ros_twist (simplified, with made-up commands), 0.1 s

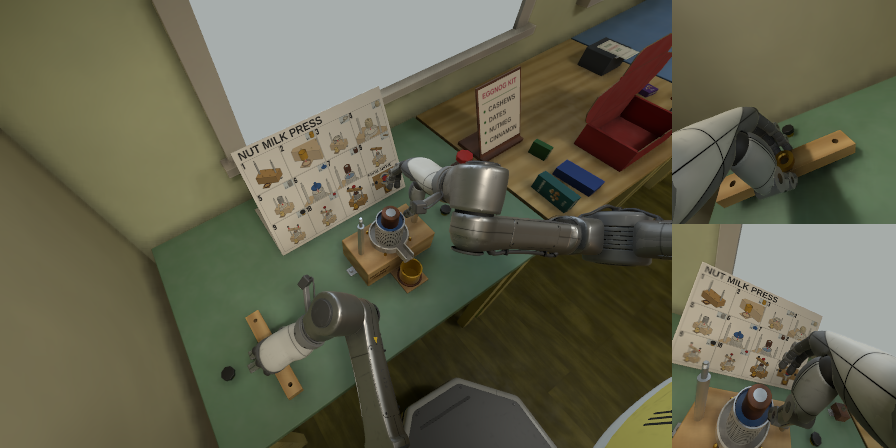R 597 6 209, 22 15 -96, 96 -20 19, 58, tips 12 13 134, 26 88 135, 7 88 135, -11 44 71. L 484 403 44, 26 20 -95, 14 -97 -17, 29, tips 15 -26 134, 26 -71 136, 6 -71 135, -11 -47 60. Base. Camera 238 307 789, 53 -20 -83, -46 -89 -7

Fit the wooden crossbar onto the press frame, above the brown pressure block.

right_twist: {linear: {x: 0.002, y: -0.142, z: 0.001}, angular: {x: -0.23, y: -0.13, z: 0.64}}
right_gripper: {position: 0.059}
right_thumb: {thumb_x: 0.000, thumb_y: 0.000, thumb_z: 0.000}
right_index: {index_x: 0.000, index_y: 0.000, index_z: 0.000}
right_middle: {middle_x: 0.000, middle_y: 0.000, middle_z: 0.000}
right_ring: {ring_x: 0.000, ring_y: 0.000, ring_z: 0.000}
left_twist: {linear: {x: -0.010, y: -0.144, z: 0.109}, angular: {x: -0.04, y: 0.12, z: -0.69}}
left_gripper: {position: 0.014}
left_thumb: {thumb_x: 0.000, thumb_y: -0.022, thumb_z: -0.009}
left_index: {index_x: 0.000, index_y: 0.000, index_z: 0.000}
left_middle: {middle_x: 0.000, middle_y: 0.000, middle_z: 0.000}
left_ring: {ring_x: 0.000, ring_y: 0.000, ring_z: 0.000}
cmd_vel: {linear: {x: 0.000, y: 0.000}, angular: {z: 0.00}}
